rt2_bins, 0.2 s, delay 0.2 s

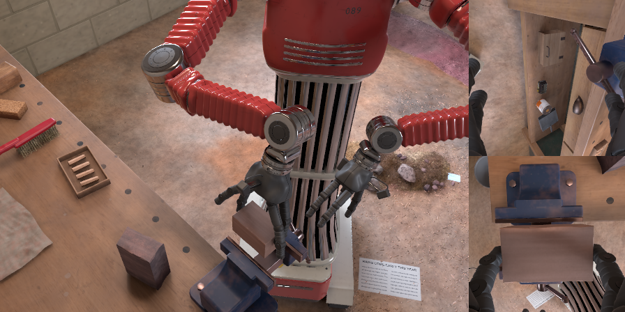R 614 -130 1098, 29 -24 -93, -64 -77 0, 126, tips 18 -89 139, 18 89 139, -18 54 151, -18 -54 151. L 451 46 939, 39 -41 -82, 64 -52 56, 126, tips 18 74 147, 18 -74 147, -18 -74 147, -18 74 147. Camera 1166 -80 1925, -66 -10 -74, -13 99 -2

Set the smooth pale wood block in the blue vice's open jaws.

0 128 128 128 128 128 128 0 128 128 128 128 128 128 128 128 128 128 128 128 128 128 128 128 128 128 0 128 128 128 128 128 128 128 128 128 128 128 128
